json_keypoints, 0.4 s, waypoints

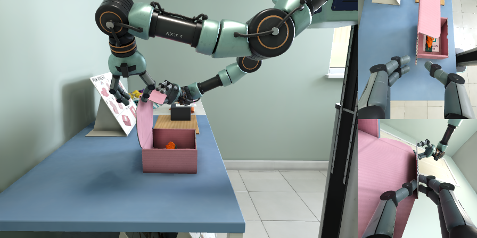R 582 -89 226, 36 91 19, -45 -1 89, 0, tips 0 -7 145, 12 8 147, -12 7 146. L 616 187 253, -2 -55 -84, -100 -3 4, 30, tips 0 24 146, 12 -23 146, -12 -23 146. Base. Camera 460 899 373, 5 -97 -24, -100 -5 0
{"right": {"points": [539.2, -198.9, 202.3, 586.6, -89.1, 216.6, 577.5, -89.3, 234.4], "thumb": [0.0, -6.5, 144.8], "index": [11.5, 8.1, 146.8], "middle": [-11.5, 7.2, 145.9]}, "left": {"points": [618.3, 252.5, 353.1, 591.3, 186.1, 253.8, 640.8, 187.4, 251.8], "thumb": [0.0, 23.9, 145.6], "index": [11.5, -22.6, 146.3], "middle": [-11.5, -22.9, 146.2]}, "base": [0.0, 0.0, 0.000]}

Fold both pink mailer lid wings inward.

{"right": {"points": [540.3, -199.6, 199.5, 587.1, -89.6, 214.0, 577.8, -89.7, 231.7], "thumb": [0.0, 11.0, 135.3], "index": [11.5, -13.3, 135.6], "middle": [-11.5, -6.8, 138.8]}, "left": {"points": [618.4, 252.2, 353.1, 591.0, 185.8, 253.8, 641.0, 187.1, 251.7], "thumb": [0.0, 24.5, 145.5], "index": [11.5, -23.0, 146.3], "middle": [-11.5, -23.2, 146.3]}}
